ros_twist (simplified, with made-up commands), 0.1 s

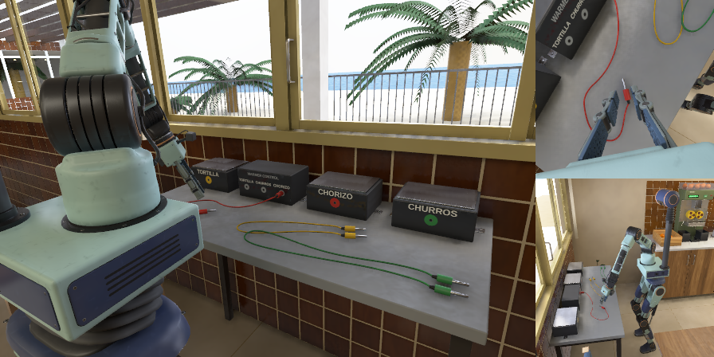R 486 275 884, 26 -32 -91, -76 -65 1, 28. Base. Camera -241 -444 1238, 81 50 -31, 51 -86 -6

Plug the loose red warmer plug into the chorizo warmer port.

twist: {linear: {x: 0.000, y: 0.000, z: -0.065}, angular: {x: 0.00, y: 0.00, z: 0.00}}
gripper: {position: 0.028}
cmd_vel: {linear: {x: 0.000, y: 0.000}, angular: {z: 0.00}}
